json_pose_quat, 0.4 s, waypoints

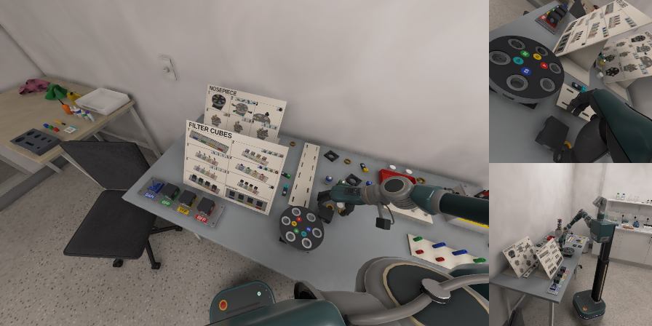R 304 -409 79, 0 -1 -100, 72 70 -1, 66, tips 15 6 124, 24 87 125, 6 87 125, -10 40 66, -22 39 59. Base. Head -14 51. Camera 125 -25 681, 61 -15 -78, -24 -97 0
{"arm": {"position": [0.304, -0.409, 0.079], "rotation": [0.001, 0.390, 0.921, -0.004], "gripper": 0.066, "thumb": [0.015, 0.006, 0.124], "index": [0.024, 0.087, 0.125], "middle": [0.006, 0.087, 0.125], "ring": [-0.010, 0.040, 0.066], "little": [-0.022, 0.039, 0.059]}, "base": [0.000, 0.000, 0.000], "head": [-0.244, 0.890]}

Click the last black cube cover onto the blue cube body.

{"arm": {"position": [0.305, -0.406, 0.023], "rotation": [0.000, 0.394, 0.919, -0.003], "thumb": [0.015, 0.007, 0.125], "little": [-0.021, 0.039, 0.059]}}
